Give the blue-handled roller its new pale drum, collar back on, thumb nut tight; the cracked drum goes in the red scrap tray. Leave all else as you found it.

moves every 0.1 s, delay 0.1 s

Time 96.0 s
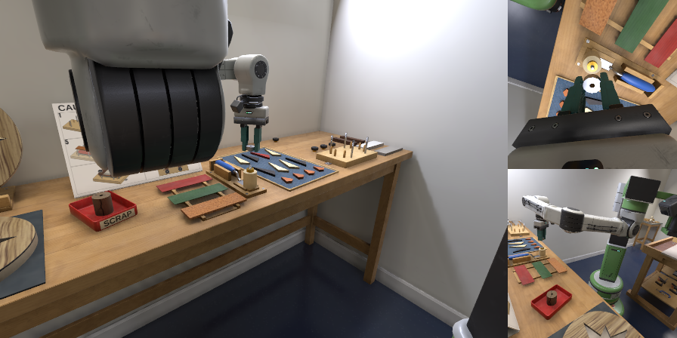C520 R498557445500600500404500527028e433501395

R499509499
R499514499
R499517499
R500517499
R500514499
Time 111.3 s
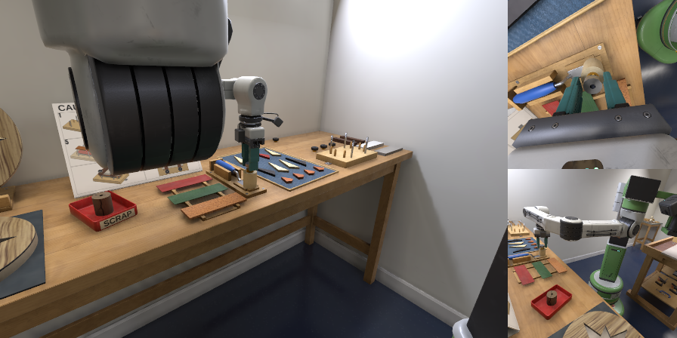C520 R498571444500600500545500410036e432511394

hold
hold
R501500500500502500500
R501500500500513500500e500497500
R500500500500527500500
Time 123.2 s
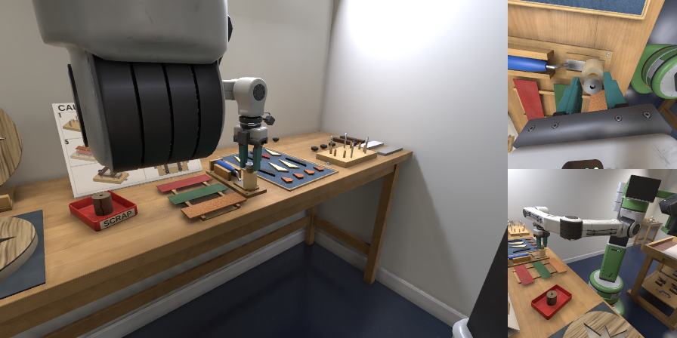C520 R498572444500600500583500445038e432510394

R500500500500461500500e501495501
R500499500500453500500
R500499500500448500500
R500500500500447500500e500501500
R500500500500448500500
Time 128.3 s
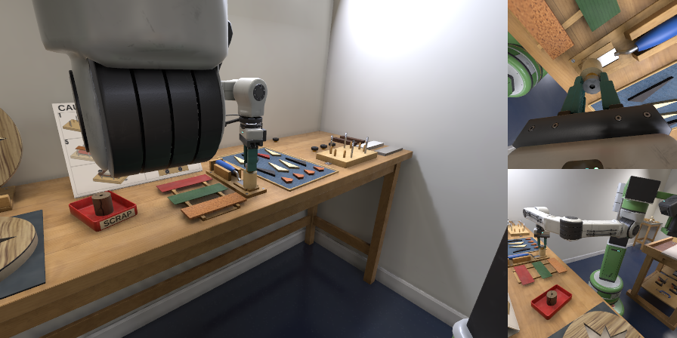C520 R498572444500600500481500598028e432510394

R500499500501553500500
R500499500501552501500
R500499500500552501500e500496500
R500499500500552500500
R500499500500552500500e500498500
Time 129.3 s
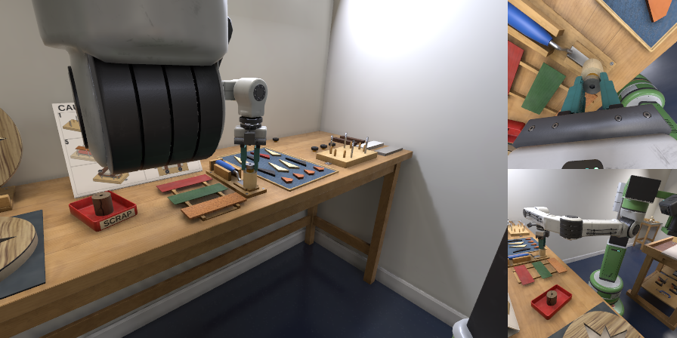C520 R498572444500600500599500484028e432509394

R501499500500535500500
R501500500500521499500
hold
R501500499500502500500
hold
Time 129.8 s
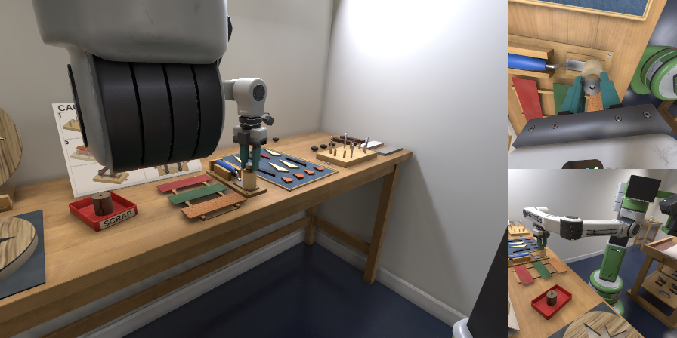C520 R498572444500600500585500447029e432510394

R501500500500501500517
hold
hold
hold
hold
hold
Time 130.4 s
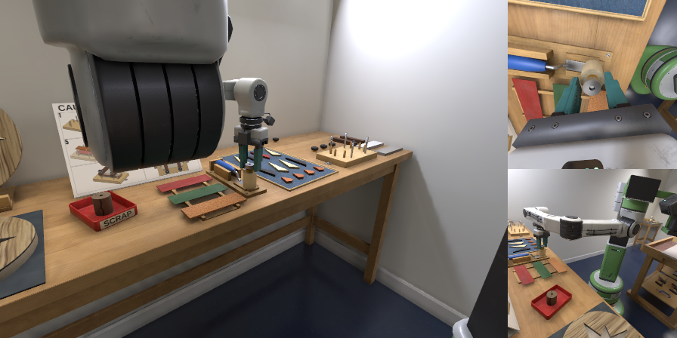C520 R498572444500600500584500446046e432510394

R499499500
R499495500
R500490499
R501481499
R500472500500500500540
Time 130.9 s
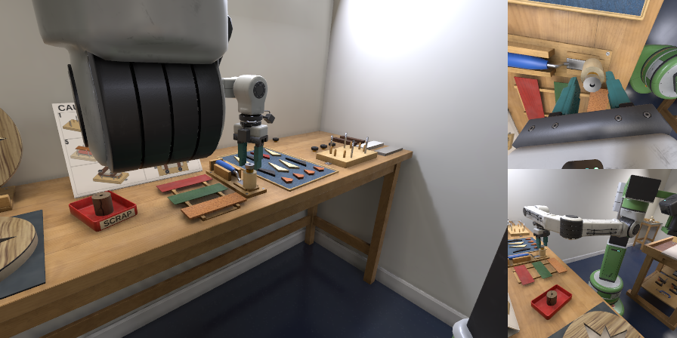C520 R498569444500600500584500446046e432509394

R500463500500500500540e501477500
R500460500500500500540e501474499
R500461500500500500540e502477499
R500466500500500500540e502482499
R501475500500500500538e503486500
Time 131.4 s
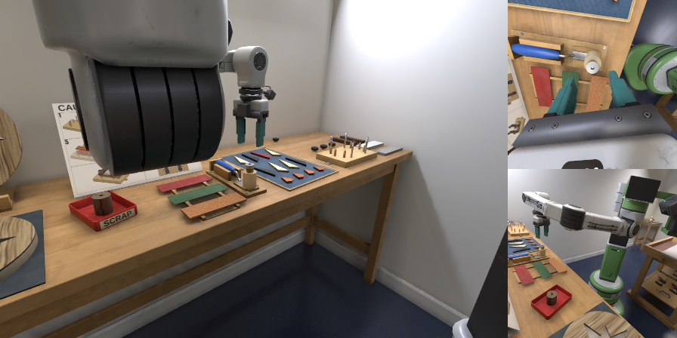C520 R498550444500600500584500446061e432498394

R501485500
R500494500
hold
hold
hold
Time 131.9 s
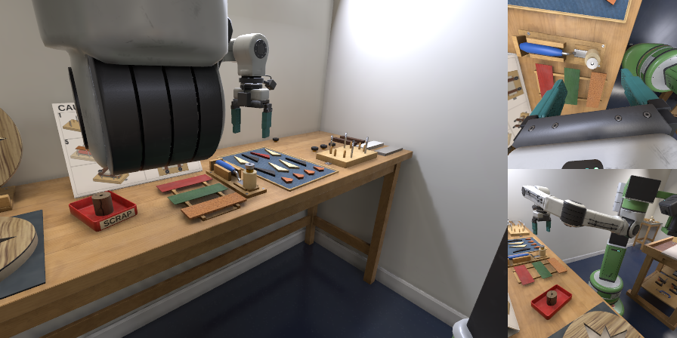C520 R498544444500600500584500446094e433494394

hold
hold
hold
hold
hold
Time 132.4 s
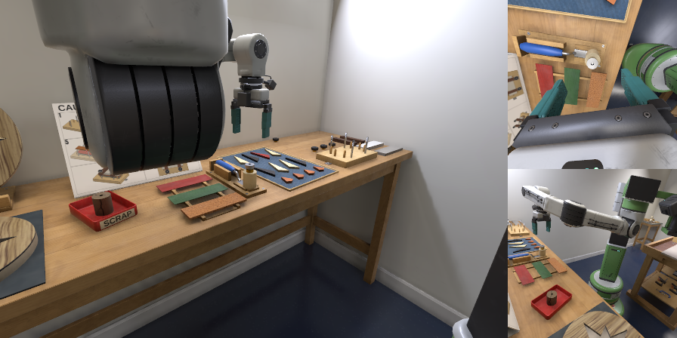C520 R498545444500600500584500446094e433494394

hold
hold
hold
hold
hold
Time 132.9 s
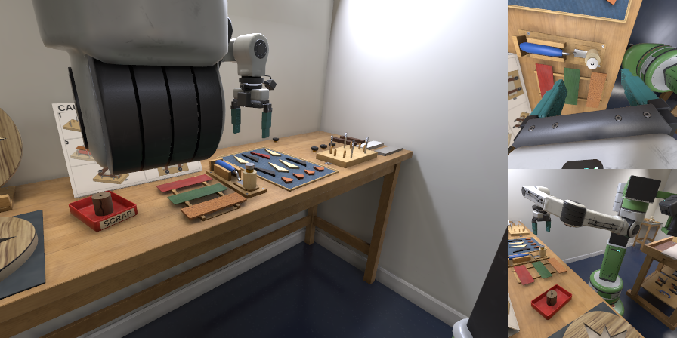C520 R498545444500600500584500446094e433494394

done
